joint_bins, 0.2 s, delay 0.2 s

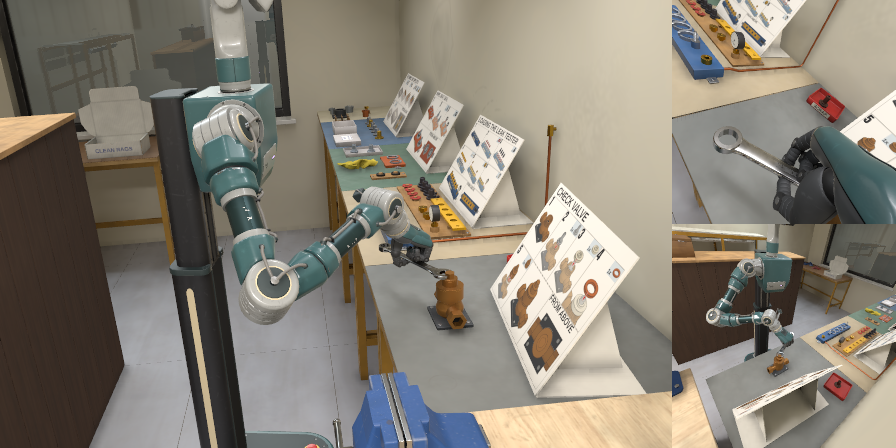R joints 22 41 -40 123 49 -68 17, 420 -35 86, -13 15 -98, 77 64 0, 0, tips 17 41 108, 21 52 110, 6 44 67, -10 41 61, -21 40 56. Torso joints 752. Base. Camera 435 -1358 684, -12 93 -34, 99 11 -6

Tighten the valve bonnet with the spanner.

130 128 129 125 130 128 127 0 128 127 129 127 129 129 128 128 128 128 128 128 128 128 128 128 128 128 128
